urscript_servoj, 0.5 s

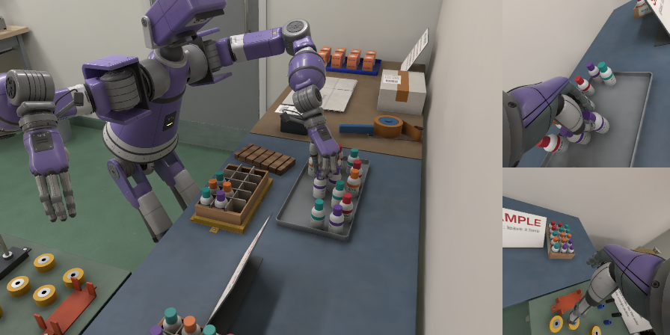R joints 124 112 -66 115 -100 86 -150, 330 -540 274, 0 0 -100, 86 -50 0, 96, tips 15 -12 123, 21 106 124, 4 106 125, -13 107 122. L joints 136 35 -122 100 69 -38 54, 586 84 89, 1 0 -100, -91 42 -1, 18, tips 15 -28 125, 24 -60 126, 6 -62 125, -10 -40 66. Torso joints 407. Base. Camera 1017 -839 741, -51 68 -53, 81 59 -2
servoj([2.1724, 1.9528, -1.1606, 1.9992, -1.7390, 1.5036, -2.6100]) # right
rq_move(0) # right
set_thumb([0.015, -0.012, 0.123]) # right
set_index([0.021, 0.106, 0.124]) # right
set_middle([0.004, 0.106, 0.125]) # right
set_ring([-0.013, 0.107, 0.122]) # right
servoj([2.3664, 0.6145, -2.1371, 1.7427, 1.2004, -0.6717, 0.9428]) # left
rq_move(208) # left
set_thumb([0.015, -0.028, 0.125]) # left
set_index([0.024, -0.060, 0.126]) # left
set_middle([0.006, -0.062, 0.125]) # left
set_ring([-0.010, -0.040, 0.066]) # left
set_torso([0.407])
set_base([0.000, 0.000, 0.0000])

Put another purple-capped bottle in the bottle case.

servoj([2.4632, 0.5831, -2.1087, 1.8006, 1.2785, -0.7467, 0.9718]) # left
rq_move(252) # left
set_thumb([0.016, -0.044, 0.120]) # left
set_index([0.023, -0.050, 0.123]) # left
set_middle([0.006, -0.054, 0.122]) # left
set_ring([-0.010, -0.040, 0.060]) # left
